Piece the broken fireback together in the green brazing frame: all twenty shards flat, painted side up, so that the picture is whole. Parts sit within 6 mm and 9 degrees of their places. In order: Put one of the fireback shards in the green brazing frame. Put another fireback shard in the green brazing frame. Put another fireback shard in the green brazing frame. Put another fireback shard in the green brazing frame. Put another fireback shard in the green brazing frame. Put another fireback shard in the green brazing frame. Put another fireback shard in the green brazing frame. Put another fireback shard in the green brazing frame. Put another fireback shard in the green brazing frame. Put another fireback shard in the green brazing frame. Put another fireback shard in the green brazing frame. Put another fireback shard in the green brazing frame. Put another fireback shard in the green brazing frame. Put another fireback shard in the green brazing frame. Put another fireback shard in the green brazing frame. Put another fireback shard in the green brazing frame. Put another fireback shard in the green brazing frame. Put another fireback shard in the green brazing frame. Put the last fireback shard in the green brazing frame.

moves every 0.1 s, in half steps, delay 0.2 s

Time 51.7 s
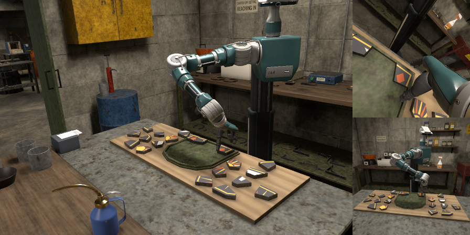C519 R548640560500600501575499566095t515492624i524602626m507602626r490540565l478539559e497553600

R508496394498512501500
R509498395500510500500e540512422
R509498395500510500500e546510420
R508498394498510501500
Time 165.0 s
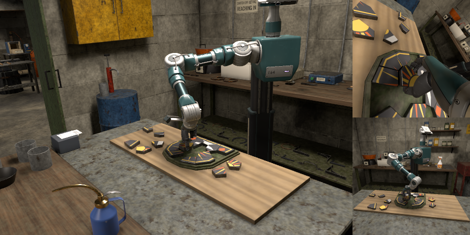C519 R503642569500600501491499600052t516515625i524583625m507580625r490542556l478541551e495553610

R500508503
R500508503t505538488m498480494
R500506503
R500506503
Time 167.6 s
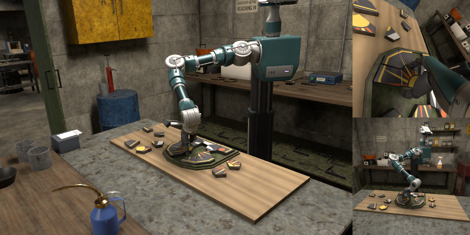C519 R502647569500600501491499600072t515503625i524591626m506590626r490541563l479539557e495555608

R467450509500504500500r500500502l500500502
R434458518500508500500
R404474524500512500500
R392488528500512500500
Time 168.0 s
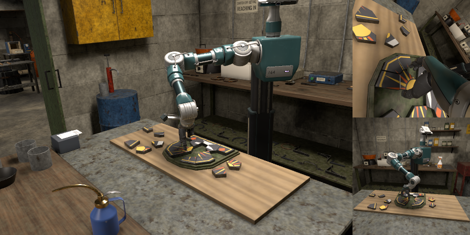C519 R498639570500600501493499600072t515504625i524590626m507590626r490540566l478539559e494551611

R392496528500512500500
R392498528501512502500
R395500528500514503500
R395502528498514501500
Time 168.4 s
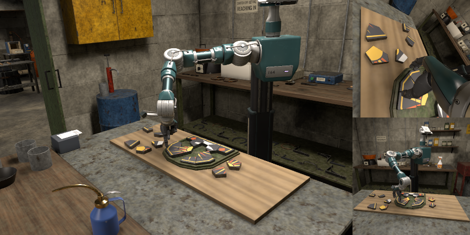C519 R477637575501600501501499600072t515504625i524590626m507590626r490540566l478539560e494548615

R401508526498512501500
R413516523501510502500
R438524517501508502500e511536460
R465524510e509528461
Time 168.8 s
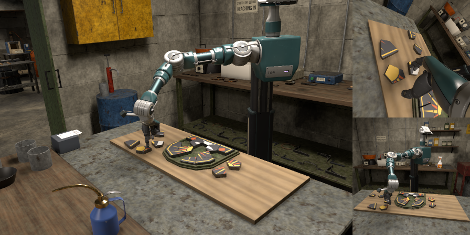C519 R455638579501600500510499599072t515504625i524590626m507590626r490540566l478539560e494550613

R488516504500502503500e507518475
R500508503
hold
hold
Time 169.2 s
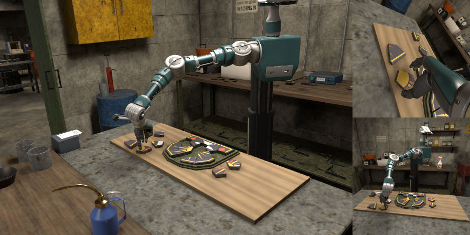C519 R448643581501600501514499599072t515504625i524590626m507590626r490540566l478539560e495555607

hold
R504510502t500503500i500498500m500495500
R506522501498502501500
R506530501i500498500m500495500
R504528502498500501500t500502500i500498500m500495500
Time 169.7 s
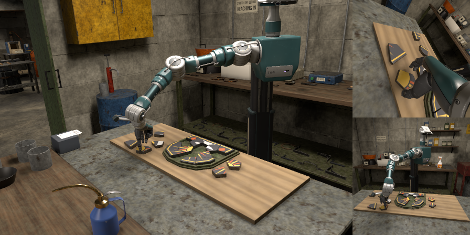C519 R448644581500600501514499599069t515505625i524590626m507587626r490540566l478539560e496556607

R504518502t500503500i500498500m500495500
R502506503i500498500m500495500
Rt500503500i500497500m500499500
Rt500503500
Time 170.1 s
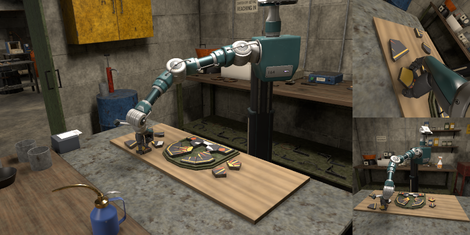C519 R448649581500600500514500599062t515508625i524587626m507582626r490540566l478539560e496559605

Ri500497500
Rt500503500i500497500
Rt500503500
Rt500504500i500497500
Ri500496500
Rt500498500
Ri500495500
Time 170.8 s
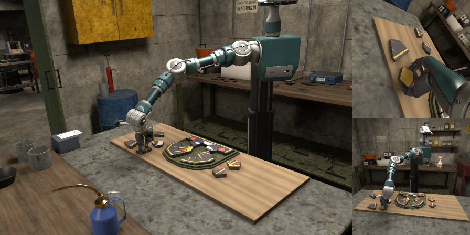C519 R448649581500600500514500599054t515513625i523581626m507582626r490540566l478539560e497559605

Ri500494499
Ri500497500
Rt501513499i500493499m499493499r500500498l501500499
Rt502528495i499487498m499487497r500500497l501500497
Rt503538490i498482496m499482495
Ri498482495r500500497l501500497
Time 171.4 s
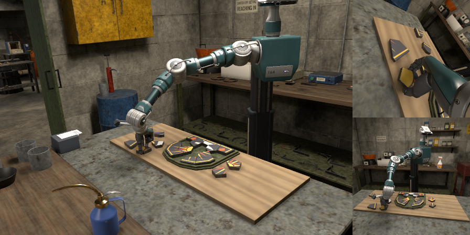C519 R448649581500600500514500599051t515513625i524576626m506580626r490540565l479539559e496559605

R504496502t502538489i498478495m500479494r500500497l501500497
Rt502537489
Rr500500497l500500498
R504496502i498479495m499480494l500500498
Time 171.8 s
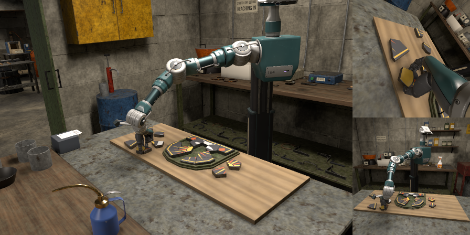C519 R448649581500600500514500599048t516515625i524576625m507580625r490540562l479539555e497559605

hold
Rt503538489r500501497l500501498
R504492502
R504486502
R507470503
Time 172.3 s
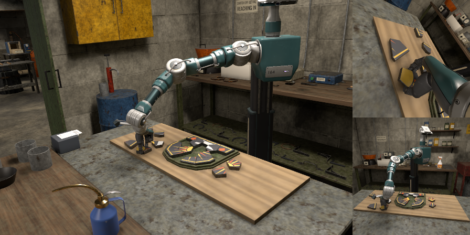C519 R449649581500600500514500599048t515514625i524575626m507579625r490540559l479539553e496559605

R511448502r499501499l500501499
R535434495500506500500
R571442486500512500500
R603462479499516498500r500502499l500501500
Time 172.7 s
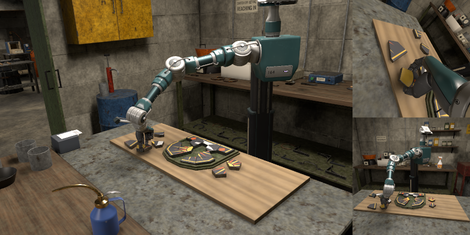C519 R449645580500600500514500599048t515514625i524575626m507579625r490541557l479540552e495555608

R615480475500516500500
R616492474500518500500
R619496474500520497500
R617498475500520497500
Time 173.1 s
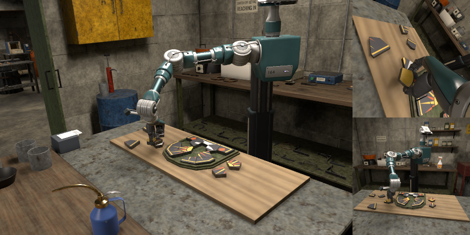C519 R464637577500600500522500598048t515514625i524575626m507579625r490543556l478542551e494548614

R619498474500518497500
R619500474499518498500
R619500474499520498500
R613504476500518497500
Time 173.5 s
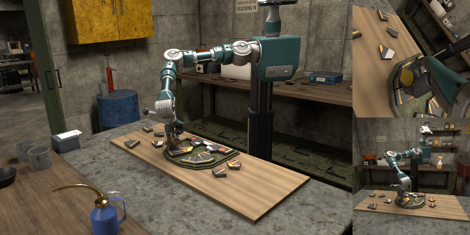C519 R489637571500600501535499594048t515514625i524575626m507579625r490543556l478542551e494548614

R603510479500516497500
R577514484502512499500
R547516491500510500500
R522514497
